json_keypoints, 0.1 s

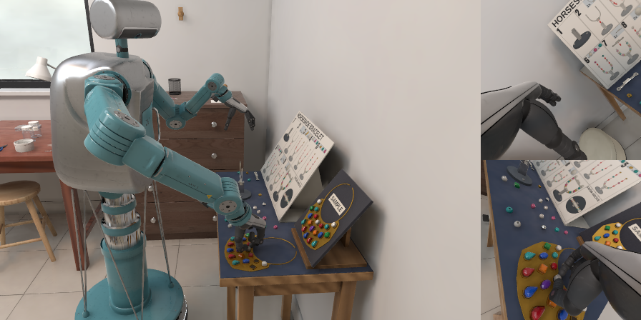R 457 -417 6, -5 -4 -100, 82 57 -7, 2, tips 18 34 106, 19 57 108, 7 45 63. L 479 279 158, 0 0 -100, -100 0 0, 96, tips 15 12 123, 21 -106 124, 4 -106 125. Base. Camera 360 -1212 581, 8 93 -36, 100 -8 2
{"right": {"points": [463.2, -412.8, 126.1, 447.8, -423.4, 7.1, 465.6, -411.1, 5.7], "thumb": [17.9, 34.3, 105.9], "index": [18.9, 57.3, 107.7], "middle": [6.6, 44.7, 63.0]}, "left": {"points": [479.2, 278.8, 278.1, 421.4, 278.8, 158.0, 537.4, 278.8, 158.2], "thumb": [15.1, 12.0, 123.1], "index": [21.2, -105.6, 124.3], "middle": [4.1, -106.2, 125.3]}, "base": [0.0, 0.0, 0.000]}

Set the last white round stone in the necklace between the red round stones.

{"right": {"points": [463.2, -412.9, 122.5, 448.6, -423.0, 3.4, 465.0, -411.6, 2.1], "thumb": [18.7, 40.0, 102.9], "index": [19.7, 52.3, 105.3], "middle": [6.6, 44.2, 63.3]}, "left": {"points": [479.1, 278.8, 278.1, 421.4, 278.8, 158.0, 537.4, 278.7, 158.3]}}
